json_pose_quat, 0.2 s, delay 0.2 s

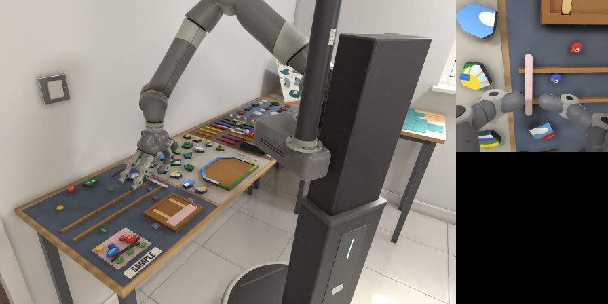R 367 428 847, -3 5 -100, -44 90 6, 18, tips 0 -22 158, 30 122 160, 0 19 160, -30 124 157. Base. Camera -552 644 1414, 78 -43 -45, -46 -88 4
{"arm": {"position": [0.367, 0.428, 0.847], "rotation": [0.009, 0.227, -0.974, -0.028], "gripper": 0.018, "thumb": [0.000, -0.022, 0.158], "index": [0.030, 0.122, 0.160], "middle": [0.000, 0.019, 0.160], "ring": [-0.030, 0.124, 0.157]}, "base": [0.000, 0.000, 0.000]}

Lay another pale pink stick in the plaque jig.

{"arm": {"position": [0.371, 0.428, 0.843], "rotation": [0.009, 0.248, -0.968, -0.028], "index": [0.030, 0.126, 0.156]}}
